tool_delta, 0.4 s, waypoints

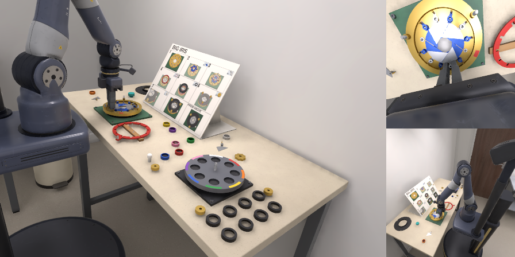R -288 422 1045, 0 100 0, 63 0 -77, 8. Base. Camera 468, 4 43 90, 100 -9 0

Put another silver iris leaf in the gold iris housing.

R500500503500500500492 B500500500
